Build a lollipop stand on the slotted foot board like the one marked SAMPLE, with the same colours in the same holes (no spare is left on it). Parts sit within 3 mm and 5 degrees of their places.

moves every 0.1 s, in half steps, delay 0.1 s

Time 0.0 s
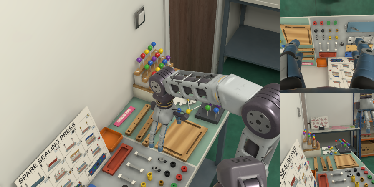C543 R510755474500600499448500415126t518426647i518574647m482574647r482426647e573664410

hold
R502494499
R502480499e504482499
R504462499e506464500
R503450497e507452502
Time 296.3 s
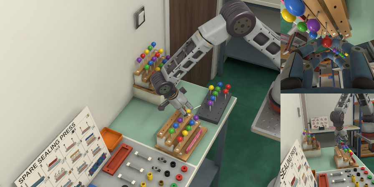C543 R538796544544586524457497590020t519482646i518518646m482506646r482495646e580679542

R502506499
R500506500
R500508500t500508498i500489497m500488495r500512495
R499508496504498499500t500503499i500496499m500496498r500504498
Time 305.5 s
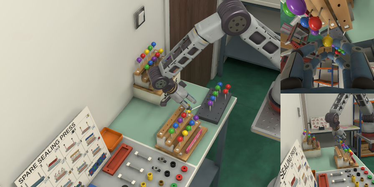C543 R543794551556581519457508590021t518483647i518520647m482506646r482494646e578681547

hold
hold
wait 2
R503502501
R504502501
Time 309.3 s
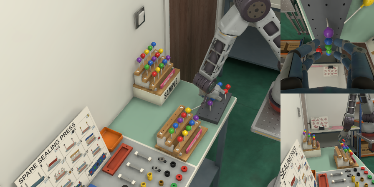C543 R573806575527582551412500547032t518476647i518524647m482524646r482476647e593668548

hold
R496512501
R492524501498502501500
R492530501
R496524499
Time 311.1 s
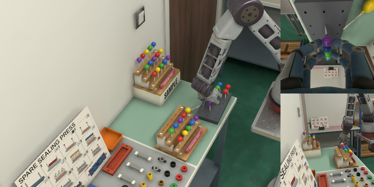C543 R571812575527582550412500548023t518481647i518520647m482515646r482487647e588672548

Rm500496500r500505500
Rm500496500r500505500
Rm500496500r500505500
Rm500496500
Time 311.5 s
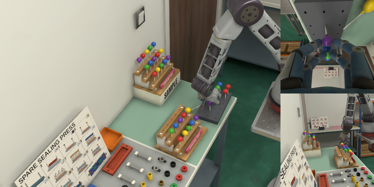C543 R571812575527582550412500548023t518481647i518521647m482511646r482493647e588672548

Rm500496500
Rm500495500
Rt500502499i500496499m500498499r500504498
Rt500506498i500490497m500493496r500510496
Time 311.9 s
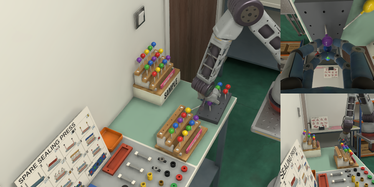C543 R571812575527582550412500548023t518482647i518520647m482508647r482494647e588672548

Rt500510496i500485494m500487493r500515492
Rt500511496i500485494m500486493r500516492
hold
hold
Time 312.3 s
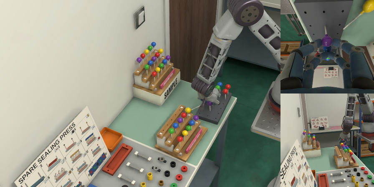C543 R571812575527582550412500548020t518483646i518518646m482507646r482496646e588672548

R499474498
R497442497501502504500
R493410492503510509500
R485396486507518514500
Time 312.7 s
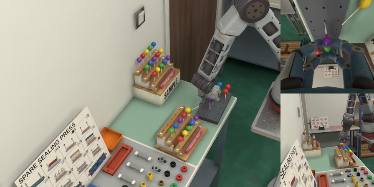C543 R571802574526582550413497550019t518483646i518518646m482507646r482496646e596666548

R476390479506526519500
R467392471506528519500
R450408460505528513500
R432430445503526509500
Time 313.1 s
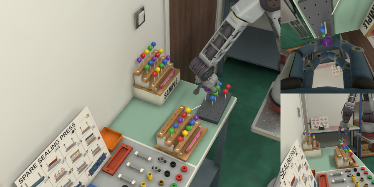C543 R564781569525584549425485564019t518483646i518518646m482507646r482496646e611658548

R416462434501524504500
R411484427500522500500
R406498424499520496500
R406500424497520497500
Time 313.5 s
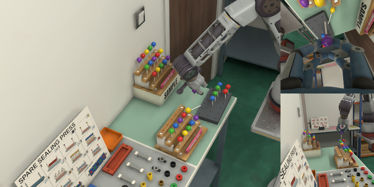C543 R547776554531584545436484575019t518483646i518518646m482507646r482496646e600664543

R406502424497520499500
R408502424496520499500
R408502424494520500500
R410506427492520501500
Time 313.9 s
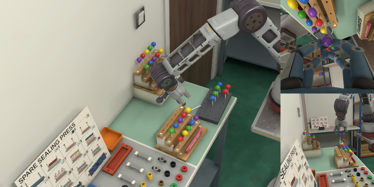C543 R529776539538584538447486584019t518483646i518518646m482507646r482496646e585676537

R417522436493520498500
R431536446494516496500
R454546465496510495500
R480542484497506497500
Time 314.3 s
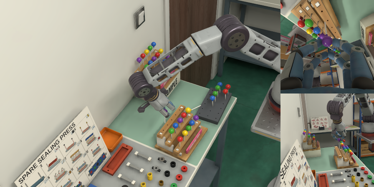C543 R515782527544585530456491589019t518483646i518518646m482507646r482496646e571692532

R494528496
hold
hold
hold
R497506499
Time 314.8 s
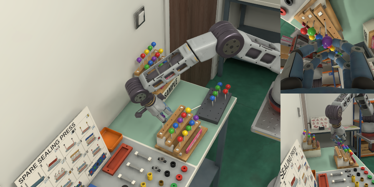C543 R514785527545585529457492590019t518483646i518518646m482507646r482496646e570695532

R494510496
R495512498
R500506500
R501504502
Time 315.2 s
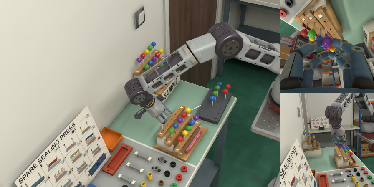C543 R513787526545585529457492590019t518483646i518518646m482507646r482496646e569696532

hold
hold
R502502499
R504504499
R504506501
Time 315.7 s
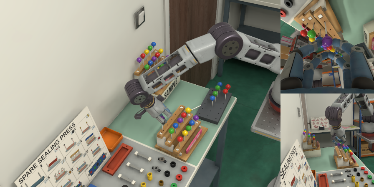C543 R513787526545585529457492590019t518483646i518518646m482507646r482496646e569696532

R504506501
R503506501
R502506499
R500506500
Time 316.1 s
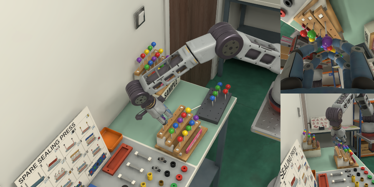C543 R514788526545585529457492590019t518483646i518518646m482507646r482496646e569696532

R500508500
R499508498503500501500t500505498i500493498m500493497r500507497
R501508496505498502500t500501500i500499500m500499500r500501500
R502506493508498504500t500499500i500501500m500501500r500499500
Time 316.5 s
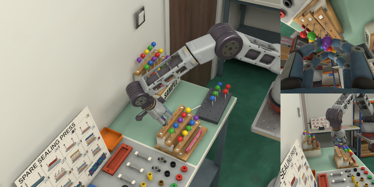C543 R514790526544585530457490590021t518482646i518519646m482508646r482496647e569696531

R501506491510500503500
R501506491509500501500t500499499i500500499m500501499r500499499
R501506496506500500500t500499500i500501500
R499504498504500501500t500495500i500505500m500505500r500495500
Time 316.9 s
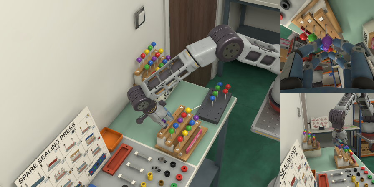C543 R514791525543583535457485589024t518481646i518520646m482509646r482494646e569697529

Rt500492500i500508500m500511500r500489500
Rt500494500i500506500m500513500r500486500
Rt500498500m500510500r500486500
Ri500500501m500506501
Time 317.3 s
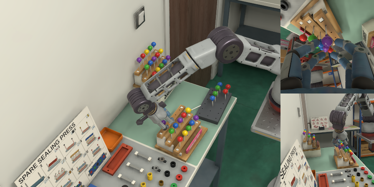C543 R514792525543583536457484589037t518474646i518527646m482519646r482483646e569698528

R503496501t500502501i500498501
R509480508t500502500i500497500
R520466516500498500500t500502500i500497500
R547476537501496496500
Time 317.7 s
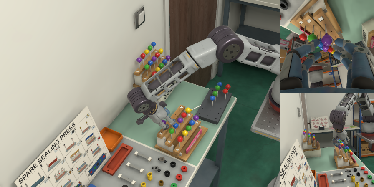C543 R516788526542583536456484589033t518476646i518525647m482523647r482476646e571694529

R571500558501494491500
R586516572501494491500
R589518573501496491500
R590518573501496491500
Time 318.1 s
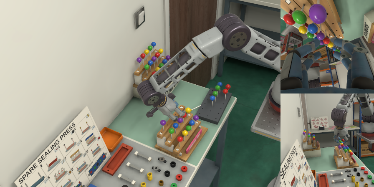C543 R530789537545581538453485587031t518476646i518524647m482524647r482476646e578684535

R589518575499496492500
R589516573498498494500
R589516573498500494500
R589518573498500494500
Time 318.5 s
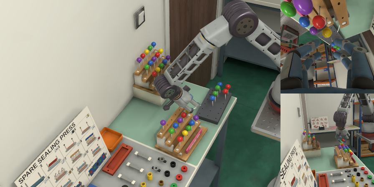C543 R548793552548579538451488586031t518476646i518524647m482524647r482476646e584676542

R589518573496500495500
R589516575494504496500
R589516575494506496500
R589516575495508498500
